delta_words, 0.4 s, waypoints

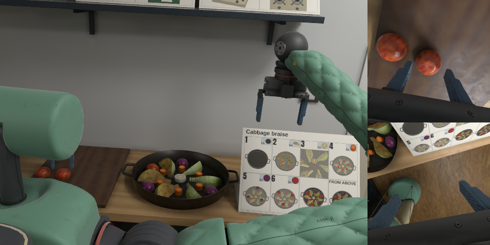R 301 326 915, 0 100 0, 100 0 -9, 110. L -439 638 1133, 1 100 0, 99 -1 15, 61. Camera 705, 2 36 93, 100 -5 0

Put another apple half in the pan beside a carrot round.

R left 1 up 1 L left 1 down 36 tipaway 0 open 6
